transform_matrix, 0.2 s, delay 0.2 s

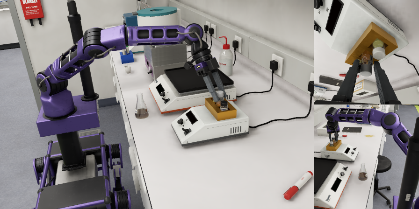R 419 624 141, 44 24 -86, -49 87 -1, 33. Camera 1366 238 615, -89 15 -44, 20 98 -9
matrix: -0.747 -0.495 0.445 0.419 -0.433 0.869 0.241 0.624 -0.505 -0.013 -0.863 0.141; gripper: 0.033

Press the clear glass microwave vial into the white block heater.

matrix: -0.747 -0.495 0.444 0.403 -0.433 0.869 0.241 0.615 -0.505 -0.013 -0.863 0.174; gripper: 0.045
